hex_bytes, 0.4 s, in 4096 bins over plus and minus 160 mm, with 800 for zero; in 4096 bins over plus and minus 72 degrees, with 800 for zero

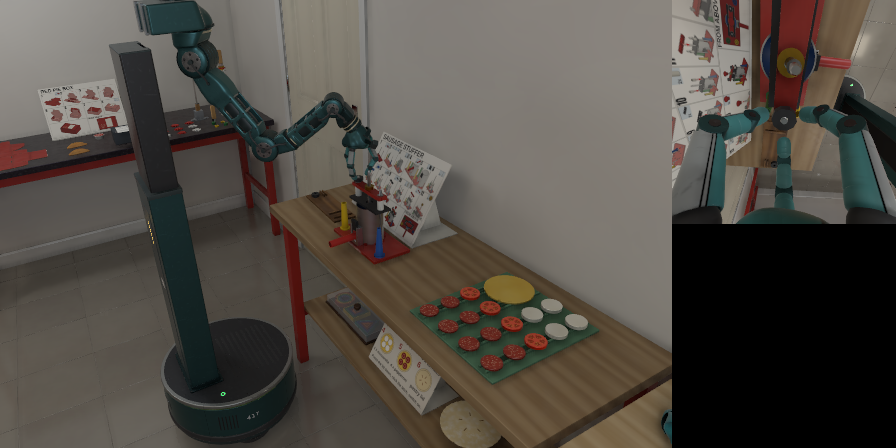R 40 671 1648, 0 100 0, -100 0 -8, 42, tips 0 -29 152, 26 15 152, -25 14 153. Base. Camera 906, -2 46 89, 100 5 0

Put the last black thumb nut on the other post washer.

7D98116BC8008007F2B7A800800800800800800800800800800800800
